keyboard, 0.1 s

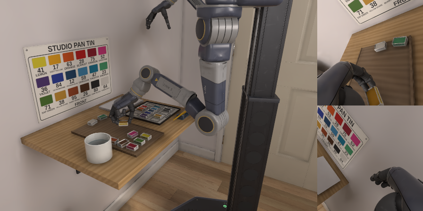R -1 86 1370, 0 100 0, -98 0 18, 96, tips 15 -12 123, 21 106 124, 4 106 125, -13 107 122, -28 104 102. L -152 442 922, -2 100 0, 100 2 6, 34, tips 15 -22 124, 23 -71 125, 6 -71 125, -10 -40 59, -21 -40 54. Base. Camera 495, 0 37 93, 100 0 0

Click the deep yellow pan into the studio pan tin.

L> d4 r3 w16 e3 x15 ring 0 -1 -1 little 0 0 -1
